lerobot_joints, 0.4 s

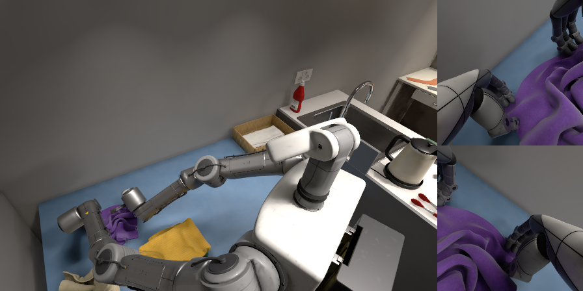R joints 71 -6 -110 35 52 -57 109, 755 71 18, 4 -1 -100, 91 -41 4, 27, tips 15 31 133, 25 74 136, 6 75 135, -11 76 131. L joints 52 23 -43 39 66 -38 -20, 824 239 18, 3 -2 -100, -87 50 -4, 28, tips 15 -31 133, 24 -75 135, 6 -75 135, -12 -76 132. Torso joints 837. Base. Camera 11 431 1081, 44 -62 -66, -79 -62 5
{"right_j1.pos": 70.8, "right_j2.pos": -5.7, "right_j3.pos": -109.8, "right_j4.pos": 34.7, "right_j5.pos": 51.7, "right_j6.pos": -57.0, "right_j7.pos": 108.7, "right_grip.pos": 26, "right_thumb_x.pos": 15.4, "right_thumb_y.pos": 31.3, "right_thumb_z.pos": 133.4, "right_index_x.pos": 24.7, "right_index_y.pos": 74.5, "right_index_z.pos": 135.5, "right_middle_x.pos": 6.4, "right_middle_y.pos": 74.9, "right_middle_z.pos": 135.4, "right_ring_x.pos": -11.3, "right_ring_y.pos": 75.6, "right_ring_z.pos": 131.3, "left_j1.pos": 52.1, "left_j2.pos": 23.2, "left_j3.pos": -43.3, "left_j4.pos": 39.0, "left_j5.pos": 65.8, "left_j6.pos": -38.3, "left_j7.pos": -19.8, "left_grip.pos": 27, "left_thumb_x.pos": 15.4, "left_thumb_y.pos": -30.7, "left_thumb_z.pos": 133.1, "left_index_x.pos": 24.4, "left_index_y.pos": -74.7, "left_index_z.pos": 135.4, "left_middle_x.pos": 6.5, "left_middle_y.pos": -74.9, "left_middle_z.pos": 135.2, "left_ring_x.pos": -11.6, "left_ring_y.pos": -75.9, "left_ring_z.pos": 131.5, "t1.pos": 836.7, "forward.pos": 0.0, "left.pos": 0.0, "turn_left.pos": 0.0}

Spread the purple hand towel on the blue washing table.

{"right_j1.pos": 70.5, "right_j2.pos": -6.2, "right_j3.pos": -110.0, "right_j4.pos": 33.9, "right_j5.pos": 51.9, "right_j6.pos": -56.8, "right_j7.pos": 108.4, "right_grip.pos": 30, "right_thumb_x.pos": 14.9, "right_thumb_y.pos": 31.8, "right_thumb_z.pos": 133.5, "right_index_x.pos": 24.6, "right_index_y.pos": 72.4, "right_index_z.pos": 135.4, "right_middle_x.pos": 6.4, "right_middle_y.pos": 74.3, "right_middle_z.pos": 135.2, "right_ring_x.pos": -11.3, "right_ring_y.pos": 71.8, "right_ring_z.pos": 131.3, "left_j1.pos": 52.0, "left_j2.pos": 23.1, "left_j3.pos": -43.3, "left_j4.pos": 38.5, "left_j5.pos": 66.0, "left_j6.pos": -38.2, "left_j7.pos": -20.2, "left_grip.pos": 29, "left_thumb_x.pos": 15.0, "left_thumb_y.pos": -31.0, "left_thumb_z.pos": 132.9, "left_index_x.pos": 24.9, "left_index_y.pos": -73.7, "left_index_z.pos": 135.2, "left_middle_x.pos": 6.5, "left_middle_y.pos": -75.7, "left_middle_z.pos": 134.9, "left_ring_x.pos": -11.6, "left_ring_y.pos": -71.1, "left_ring_z.pos": 131.5, "t1.pos": 836.1, "forward.pos": 0.0, "left.pos": 0.0, "turn_left.pos": 0.0}
